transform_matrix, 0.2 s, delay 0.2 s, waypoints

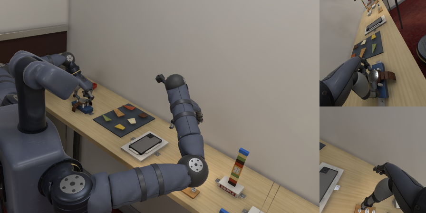R 606 -71 214, 0 0 -100, 100 0 0, 96, tips 15 -12 123, 21 106 124, 4 106 125, -13 107 122, -28 104 102. L 468 487 42, 0 0 -100, -55 84 0, 21, tips 16 -21 106, 17 -70 107, 6 -44 72, -10 -40 63, -21 -39 57. Camera -199 -741 855, 61 62 -49, 76 -62 16
right matrix: 0.000 1.000 -0.002 0.606 1.000 0.000 0.000 -0.071 0.000 -0.002 -1.000 0.214; gripper: 0.096; thumb: 0.015 -0.012 0.123; index: 0.021 0.106 0.124; middle: 0.004 0.106 0.125; ring: -0.013 0.107 0.122; little: -0.028 0.104 0.102
left matrix: -0.835 -0.550 -0.004 0.468 -0.550 0.835 0.003 0.487 0.002 0.004 -1.000 0.042; gripper: 0.021; thumb: 0.016 -0.021 0.106; index: 0.017 -0.070 0.107; middle: 0.006 -0.044 0.072; ring: -0.010 -0.040 0.063; little: -0.021 -0.039 0.057

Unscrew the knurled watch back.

right matrix: 0.000 1.000 -0.001 0.606 1.000 0.000 0.000 -0.071 0.000 -0.001 -1.000 0.214
left matrix: -0.255 -0.967 -0.002 0.467 -0.967 0.255 0.005 0.489 -0.004 0.003 -1.000 0.042; gripper: 0.006; thumb: 0.017 -0.029 0.104; index: 0.018 -0.061 0.104; middle: 0.006 -0.044 0.067; ring: -0.009 -0.040 0.058; little: -0.021 -0.039 0.054
